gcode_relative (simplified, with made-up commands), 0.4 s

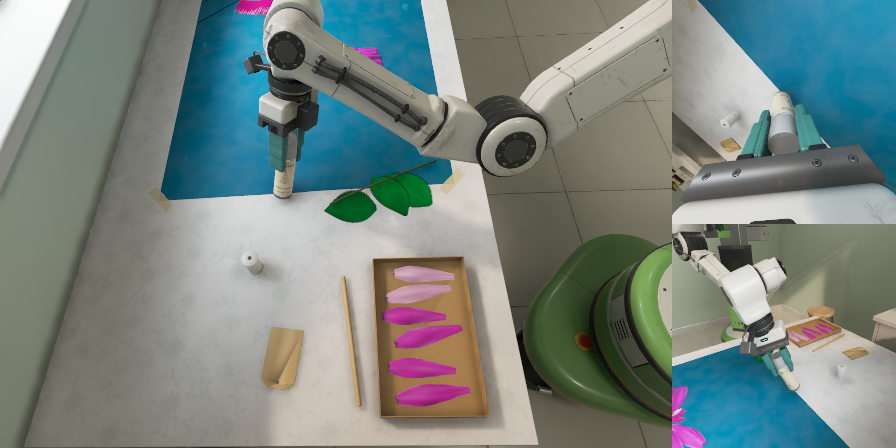R 729 500 80, -8 35 -93, 20 -91 -36, 33. Camera 337 728 651, 36 -30 -88, -71 -70 -5

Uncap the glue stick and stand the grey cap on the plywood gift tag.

G91 G1 X-3.9 Y18.5 Z-0.2 A-14.3 B-2.8 C0.6 S28.0
